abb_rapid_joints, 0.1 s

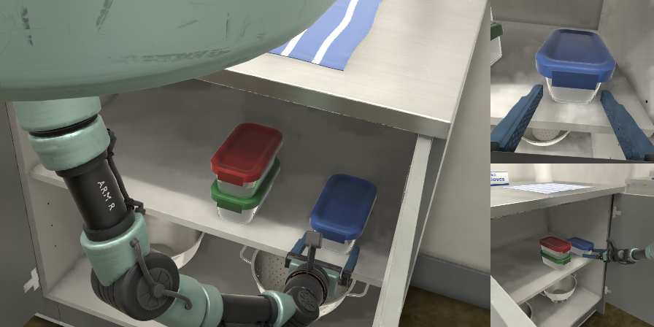R joints -64 -20 88 57 131 -37 57, 464 -252 544, 96 1 -27, 1 -100 0, 80. Torso joints 456. Camera -431 -406 1376, 76 28 -59, 38 -93 5
MoveAbsJ [-64.1,-19.6,87.5,56.6,130.7,-36.9,57.3], vmax, fine, tool0;
g_MoveTo 80.0;
Set_torso [456.0];

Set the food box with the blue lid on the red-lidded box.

MoveAbsJ [-77.3,-20.1,97.1,52.0,134.8,-35.1,54.6], vmax, fine, tool0;
